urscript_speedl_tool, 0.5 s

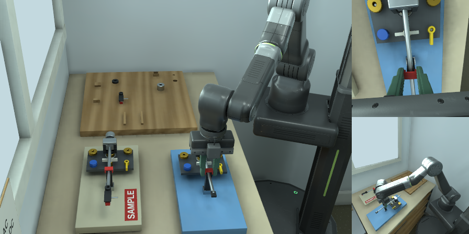R 120 781 920, 0 100 0, 100 0 9, 22. Base. Camera 888, 2 55 83, 100 -4 0

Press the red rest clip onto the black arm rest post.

speedl(in_tool([0.001, -0.001, -0.006, 0.00, 0.00, 0.02]), a=5)
rq_move(255)
set_base([0.000, 0.000, 0.000])
